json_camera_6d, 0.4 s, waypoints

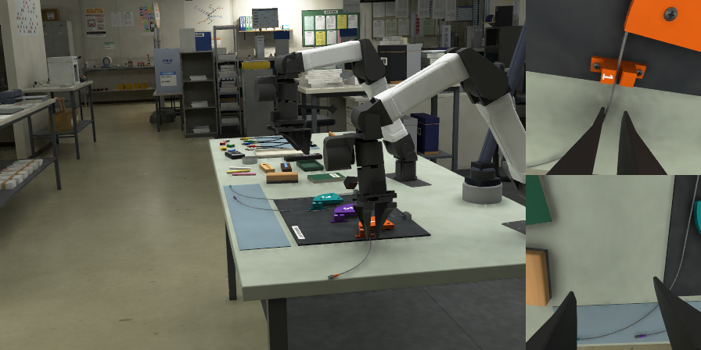R 116 -76 1797, 2 98 21, 27 20 -94, 75. L 235 127 1327, 10 100 -3, 99 -9 7, 18. Camera 437, -4 -98 -21
{"right": {"position": [0.116, -0.076, 1.797], "rotation": [0.963, -0.073, 0.260, 0.269, 0.199, -0.942], "gripper": 0.075}, "left": {"position": [0.235, 0.127, 1.327], "rotation": [-0.069, 0.032, 0.997, 0.993, -0.093, 0.072], "gripper": 0.018}}

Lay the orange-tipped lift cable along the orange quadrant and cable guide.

{"right": {"position": [0.116, -0.076, 1.797], "rotation": [0.963, -0.073, 0.260, 0.269, 0.199, -0.942], "gripper": 0.075}, "left": {"position": [0.248, 0.070, 1.314], "rotation": [-0.073, 0.042, 0.996, 0.992, -0.095, 0.077], "gripper": 0.060}}
